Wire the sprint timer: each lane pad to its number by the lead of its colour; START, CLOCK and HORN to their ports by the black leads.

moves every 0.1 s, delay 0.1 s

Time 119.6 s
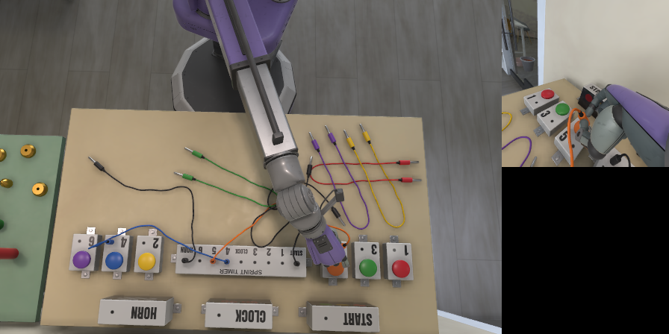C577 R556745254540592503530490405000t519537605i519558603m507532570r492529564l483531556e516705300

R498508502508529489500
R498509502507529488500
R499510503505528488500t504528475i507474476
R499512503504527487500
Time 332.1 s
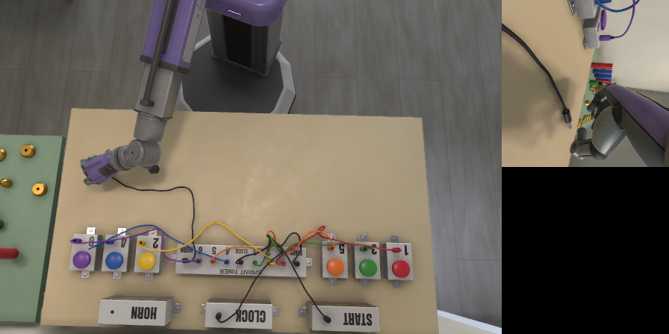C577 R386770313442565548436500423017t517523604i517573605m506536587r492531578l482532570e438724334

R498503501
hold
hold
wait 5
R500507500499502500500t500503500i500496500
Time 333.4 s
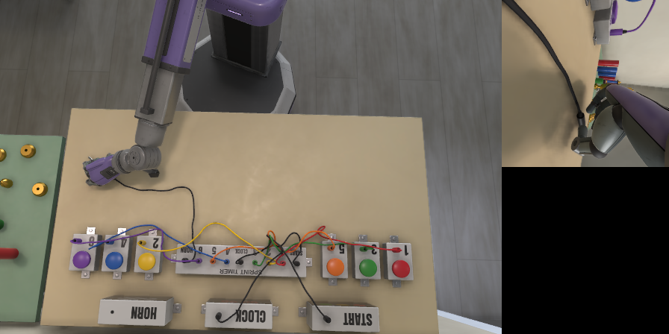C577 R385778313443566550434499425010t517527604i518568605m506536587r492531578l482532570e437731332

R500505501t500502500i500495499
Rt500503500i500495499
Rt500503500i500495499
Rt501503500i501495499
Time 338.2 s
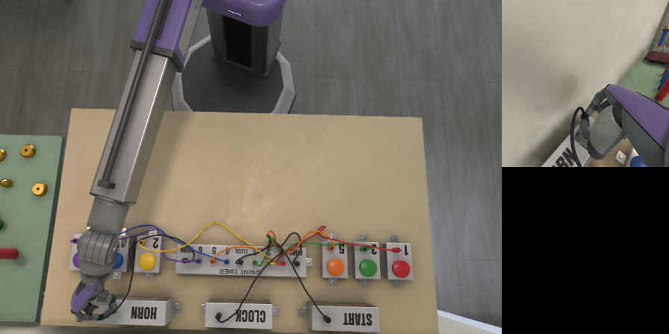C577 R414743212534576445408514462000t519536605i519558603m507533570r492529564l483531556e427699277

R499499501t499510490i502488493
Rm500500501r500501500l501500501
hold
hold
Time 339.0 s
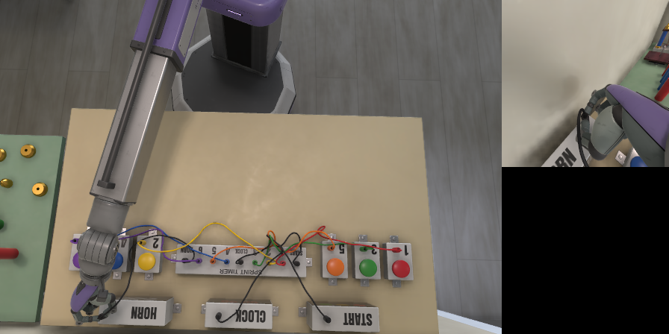C577 R413743212534576445408514462000t517537603i522559604m507532569r492529563l483531555e427699277

R500501502501500499500t502509492i500486491m500501500l501500502
R501502502501500498500
R501502502501500498500
R500502502501500499500
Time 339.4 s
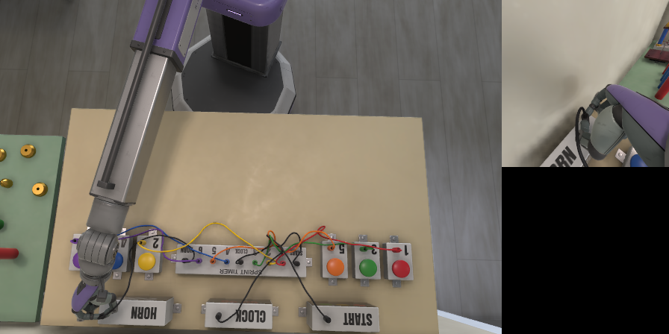C577 R414744212536576446409516463000t518536604i519559604m507532569r492529563l483531556e427699276

R499502502
R499503501
R500504501
R500504501
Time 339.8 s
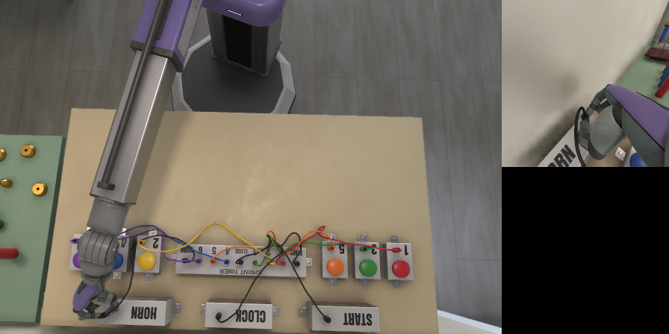C577 R414745212536576446409517463000t518536604i519559604m507532570r492529563l483531556e427700276

R500504501
Rt501513490i503485491
Rt501516488i504482488
Rt502519485i505480485
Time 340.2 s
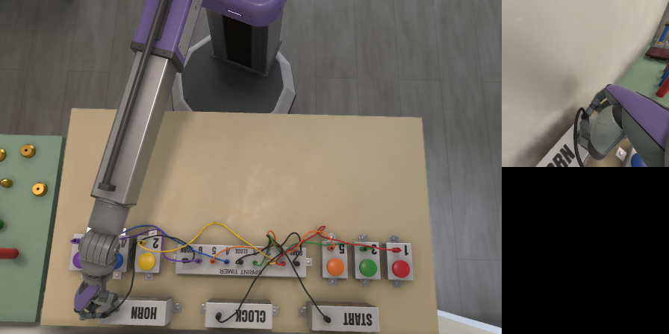C577 R414747212536576447409517463000t518536604i519559603m507532570r492529563l483531556e427702276

R500499502t502521482i505478482
Rt503524480i506476480
Rt503525478i506475478
R500500501
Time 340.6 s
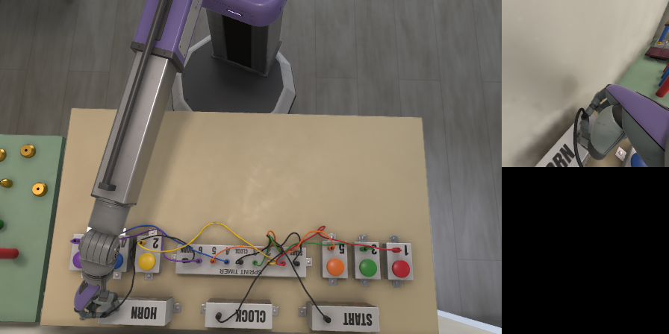C577 R414747212536576446409517463000t518536604i519559603m507533570r492529563l483531556e427702276

R501502501
R501505501
R501507500
R501509500
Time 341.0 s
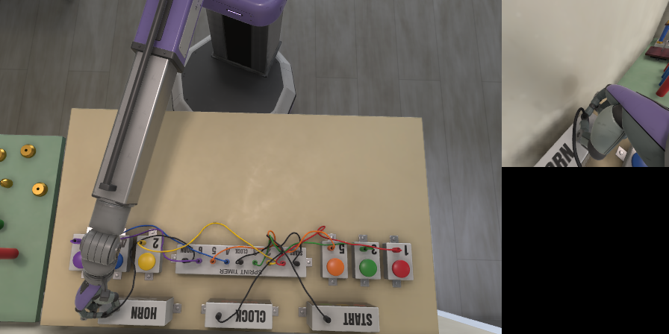C577 R414748212536576446409517463000t518537604i519559603m507533570r492529563l483531556e427703276

R501511500
R501509500
R501511500
R501513500i506476480
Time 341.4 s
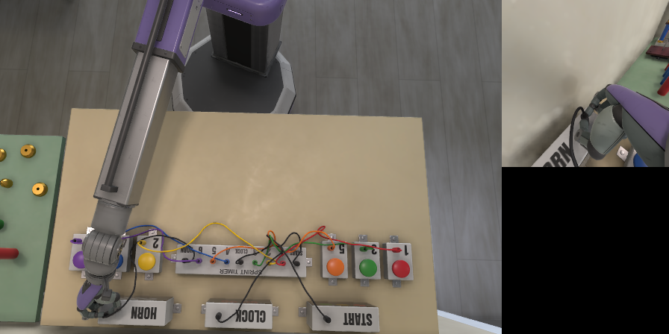C577 R414750212536576446409516463000t519536605i519558603m507533570r492529563l483531556e427705276

R501514500i506476479
R501511500
R501510500
R501510500
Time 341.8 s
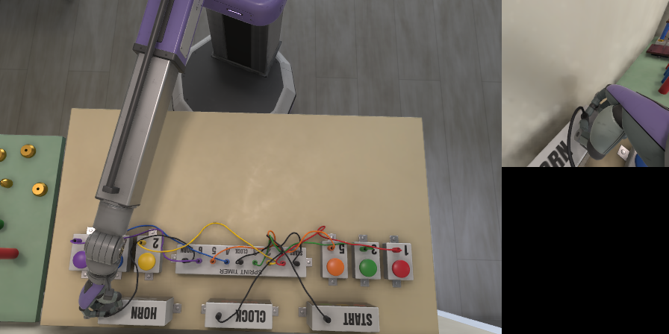C577 R414753212536576446409516463000t520536604i519558602m507533570r492529563l483531556e427708276

hold
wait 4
R501504500t501515491i503486492r499500500
R500500501t499500500i500500501r500500501l499500500
R500499501t500499500i500501500r500500499l500500499
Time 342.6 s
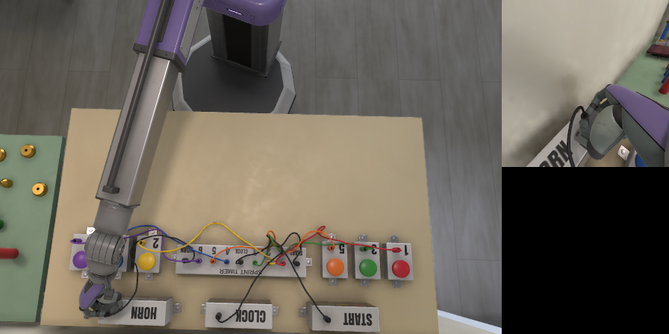C577 R414753212536576446409516462000t520536604i519559602m507533570r492529564l483531556e427708276

R499499501r500500499l501500500
Rt500499499i500500499l501500500
R499498501t500499499i500501500
R498497504t500495499i500504501m500500501r500500501l500500501
R495495508t499492501i499507502m500500503r499501505l500500506
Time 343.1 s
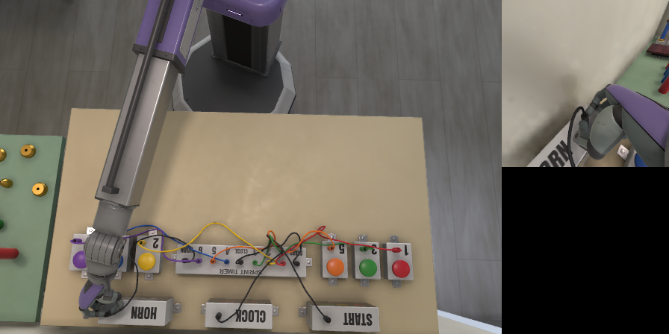C577 R414753212536577447409517463000t520534604i519561602m507533570r492529563l483531556e427707276

R491490514t498494500i499506502m500501511r499500506l500501510
R489486517t498498500i499502502m499503513r500499507l500500506
R489483518t499501499m499502511r500501507l500501508
R490482516m500501503r499502506l500501506
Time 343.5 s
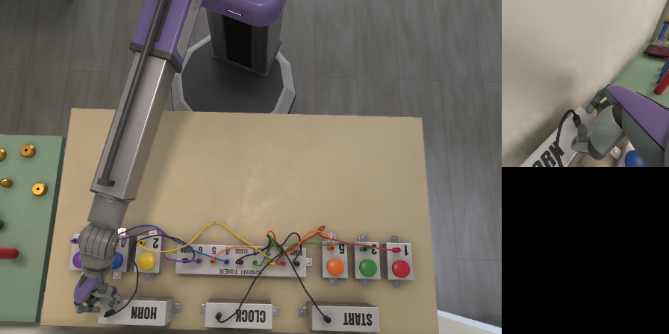C577 R411750216536576447409517463008t518527604i518567604m507533579r492529571l482531563e424704280

R493487510m500501503l500501506
R497494505m500501503r500501502l500501502
Rl500501502
R500499501m500501502
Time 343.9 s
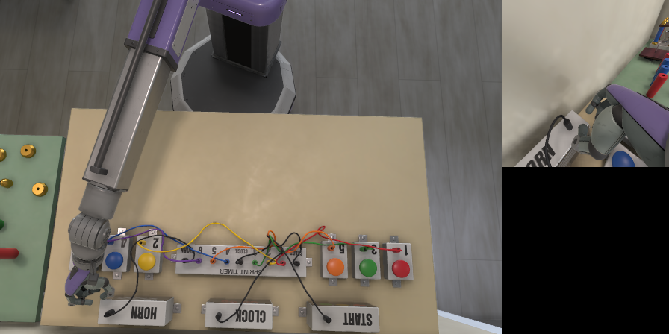C577 R408745220536576447409517463007t518528604i518567605m506535586r491531578l482532569e422700284

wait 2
R499490503499500500500t499498500i499502500
R498480506498500500500t499495500i499505500
R497468512496501501500t499492502i499508500
R497460519495501502500t499491503i499510500
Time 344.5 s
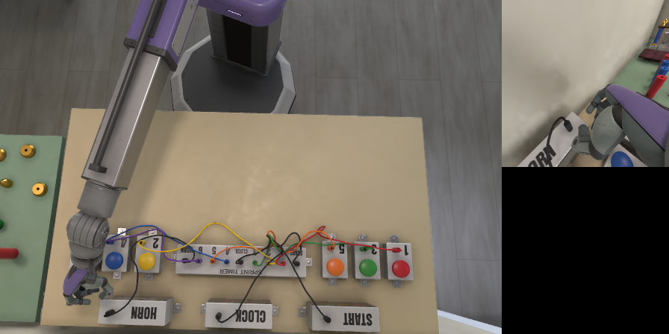C577 R408742221536576446409516463011t517527604i517569605m506536587r492531578l482532570e422698285

R496456531495502502500t498489505i498511505
R496457541495502502500t498490506i498510508
R495463551496503501500
R495469556496503501500t500496504
